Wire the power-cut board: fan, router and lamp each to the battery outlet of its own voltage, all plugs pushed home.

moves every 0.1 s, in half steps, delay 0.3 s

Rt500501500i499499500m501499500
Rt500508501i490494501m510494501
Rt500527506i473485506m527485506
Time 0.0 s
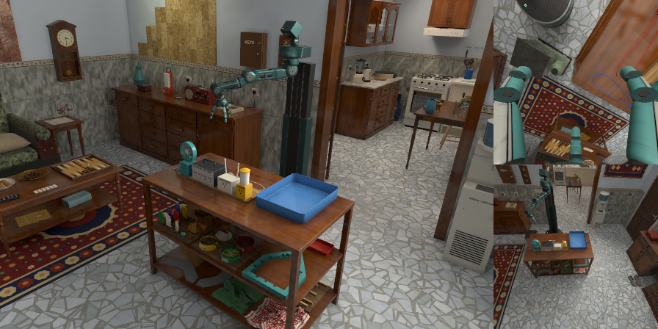C523 R460686918500600500440500420148t500416653i573542653m427542653e508608927

Rt500546506i469482505m531482505
Rt500547502i469482501m531482501
Rt500550492i471483497m529483497
Rt500549480i478487495m522487495
Rt500545470
Rt500538461
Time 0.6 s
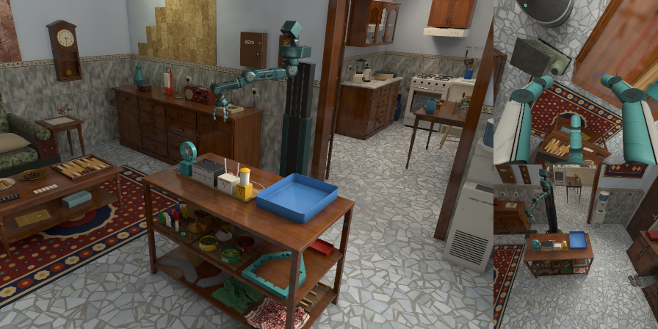C523 R460686918500600500440500420067t500464658i539522657m461522657e508608927

Rt500527468
Rt500515480
Rt500506490
Rt500501495
Rt500500497
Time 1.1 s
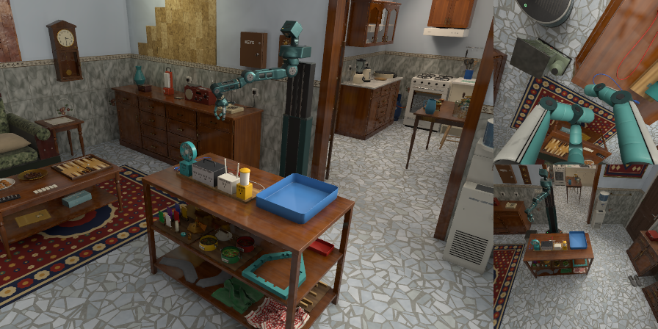C523 R460686918500600500440500420034t500527614i521512653m479512653e508608927

Rt500500498 B502500503
B506500511
B513500524
R499502494 B519501536
B525501547
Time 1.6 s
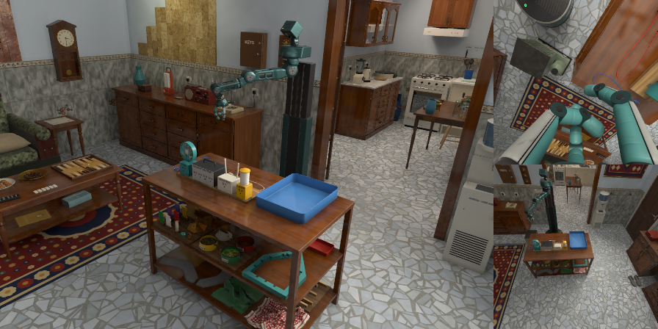C523 R461686917500600500441500419036t500530606i521512653m479512653e508608925

Rt500500501 B531502556
R501500494 B536502564
B539502570
B541503575
B543503580
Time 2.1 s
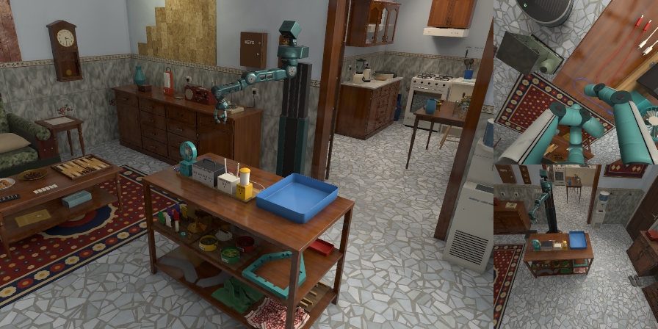C523 R464686885500600500454500411036t500530606i521512653m479512653e511608898

R504500497 B544503581
B544503579
B543503579
B541503575
B538503568
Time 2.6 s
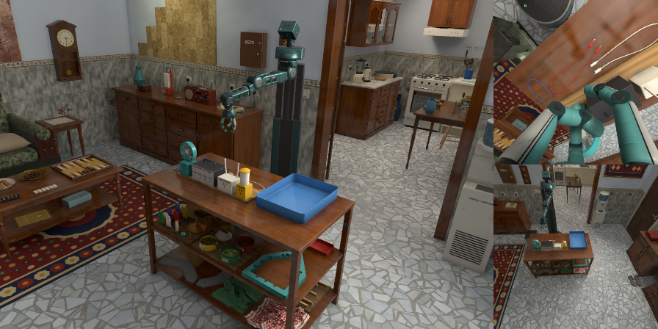C523 R484686831500600500481500402036t500530607i521512653m479512653e526608856

R501498504 B533502560
B528502551
B523502542
R497498506 B518501531
B511501518
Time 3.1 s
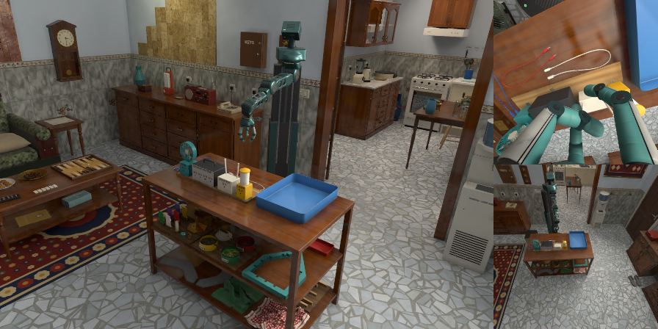C523 R514686789500600501506501400036t500530607i521512653m479512653e547608826

B505501508
R497498505
R497496505
hold
hold
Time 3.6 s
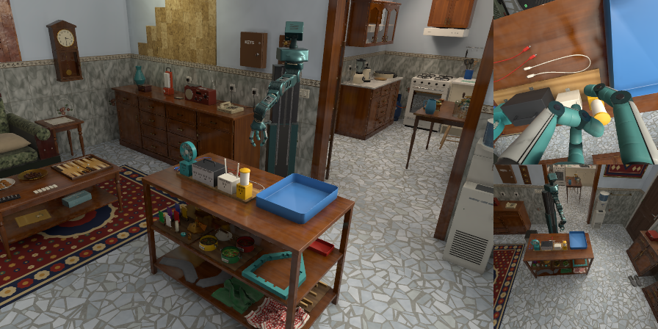C523 R525686778500600500514500401036t500530607i521512653m479512653e553608818

hold
hold
hold
hold
hold
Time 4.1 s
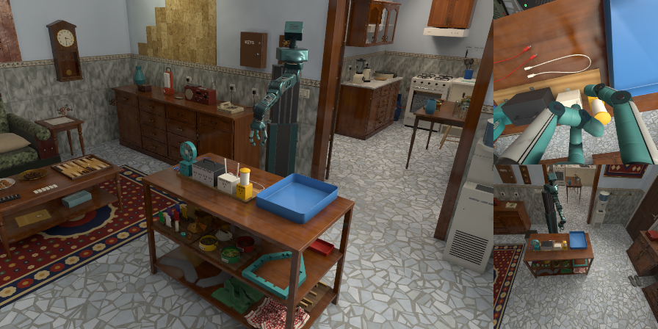C523 R525686778500600500514500401036t500530607i521512653m479512653e553608818

R498502500498502502500
R491506495497506505500
R481510493493514509500
R469514492492522513500
R458518492489528520500
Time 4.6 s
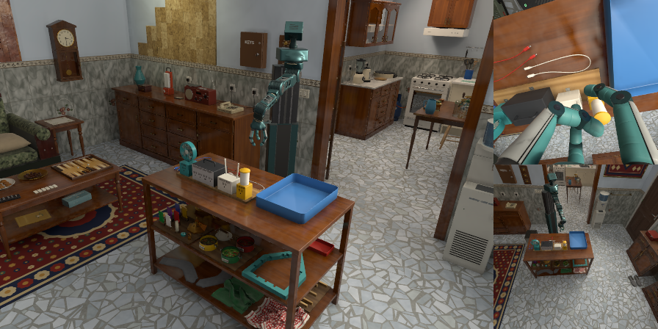C523 R525686778498600499513499401036t500530607i521512653m479512653e553608818

R449522493485536524500
R441520494481544527500
R433522497480550529500
R428522502478556533500
R425522512476562534500e485550520
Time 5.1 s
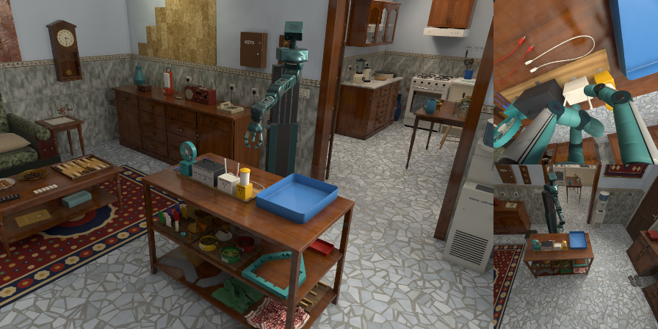C523 R514690776482598492489490401036t500530607i521512653m479512653e550615821

R424518521476566534500e486552528
R427516530474570532500e485556526
R435516539474574532500
R440516549474576530500
R451516555476574528500
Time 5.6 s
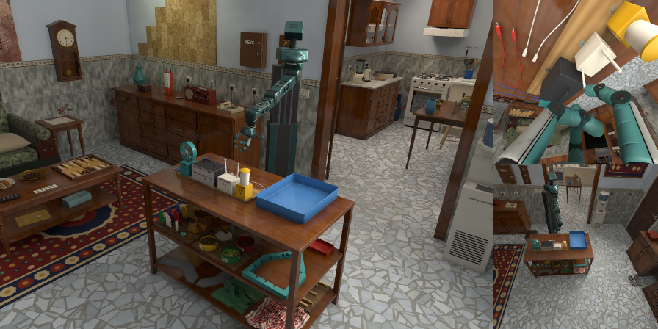C523 R494695779449586492447462424036t500530607i521512653m479512653e546627827

R460516560475574524500
R470518561477572521500
R480516559478568517500
R489516554480562515500
R495516551482556513500
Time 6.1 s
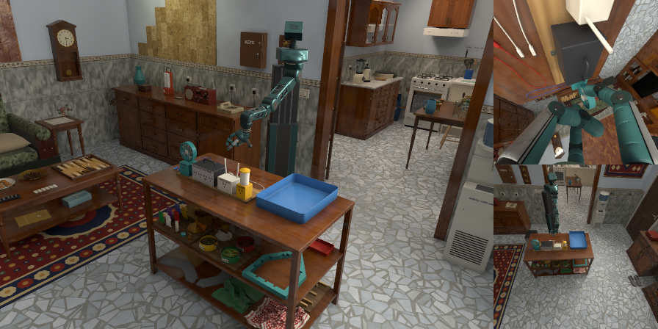C523 R480700795432571519427433487036t500530607i521512653m479512653e544640835

R500516544483550510500
R501514536485542508500
R504512528489532506500
R505508520492524503500
R502504512496514503500
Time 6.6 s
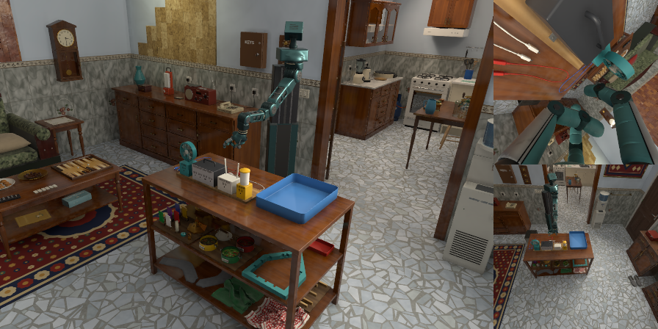C523 R479703807438569538438427530036t500530607i521512653m479512653e544649842

R501502506498506500500
hold
hold
hold
hold
